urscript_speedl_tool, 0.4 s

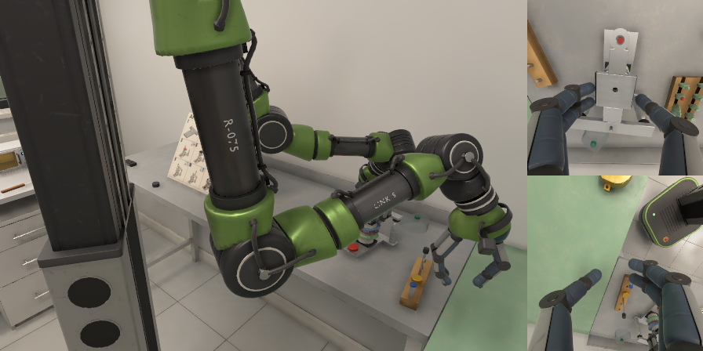R 361 423 493, 0 100 -1, -96 0 27, 37, tips 0 -27 145, 12 26 147, -12 26 147. L 323 531 898, 5 100 -3, -63 5 77, 56, tips 0 37 146, 12 -36 146, -12 -36 147. Base. Camera 639, 0 41 91, 100 0 0

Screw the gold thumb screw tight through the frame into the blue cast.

speedl(in_tool([-0.106, 0.009, 0.030, -0.04, -0.01, 0.01]), a=5) # right
rq_move(181) # right
set_thumb([0.000, 0.000, 0.000]) # right
set_index([0.000, 0.000, 0.000]) # right
set_middle([0.000, 0.000, 0.000]) # right
speedl(in_tool([0.003, 0.002, -0.056, 0.00, 0.00, 0.03]), a=5) # left
rq_move(141) # left
set_thumb([0.000, 0.000, 0.000]) # left
set_index([0.000, 0.000, 0.000]) # left
set_middle([0.000, 0.000, 0.000]) # left
set_base([0.000, 0.000, 0.000])
